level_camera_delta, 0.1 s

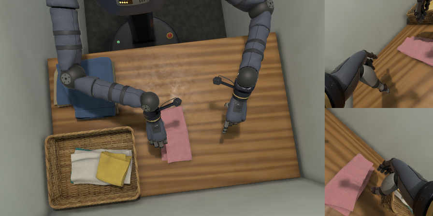R -4 1024 -10, 2 100 -8, 22 -8 -97, 58, tips 15 11 124, 21 83 125, 4 84 125, -13 84 121, -28 86 109. L 269 996 52, -3 98 -20, 15 21 97, 72, tips 15 13 123, 16 -105 124, 6 -43 74, -10 -40 66, -21 -39 59. Base. Camera 1169, 0 100 10, 100 0 0

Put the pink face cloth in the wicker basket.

R526531498501502500501t500500500i500500500m500500500r500500500 L500500500500500500499t500500500i500500501m500500500r500500500l500500500 B500500500
